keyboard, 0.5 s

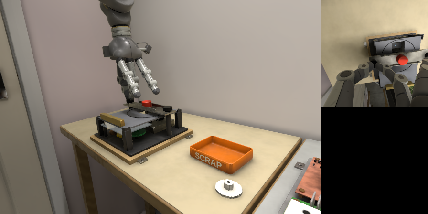R -111 105 621, 3 100 -3, 54 -4 -84, 3, tips 0 -14 176, 30 124 157, 0 12 179, -30 124 157. Camera 1028, -2 25 97, 100 7 0

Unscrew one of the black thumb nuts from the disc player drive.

> d1 w2 k2 q56 j2 x3 thumb 0 1 -1 index 0 -12 10 middle 0 -2 -1 ring 0 -11 8
